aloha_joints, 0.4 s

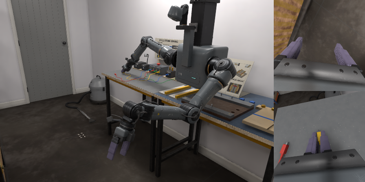R joints -12 112 -81 66 9 -6 -2, 108 -1011 21, 15 -77 -62, -98 -18 -1, 12. L joints 47 3 -3 64 11 -86 110, 740 294 -18, 41 8 -91, -78 -49 -40, 94. Torso joints 260. Base. Camera 1016 976 527, -45 -83 -32, -88 48 0
[0.812, 0.060, -0.046, 1.121, 0.187, -1.508, 1.916, 1.00, -0.211, 1.961, -1.419, 1.153, 0.148, -0.101, -0.032, 0.13, 0.260, 0.000, 0.000, 0.000]

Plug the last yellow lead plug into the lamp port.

[0.812, 0.060, -0.046, 1.122, 0.187, -1.508, 1.916, 1.00, -0.155, 2.013, -1.363, 1.254, -0.073, -0.224, 0.139, 0.00, 0.260, 0.000, 0.000, 0.000]
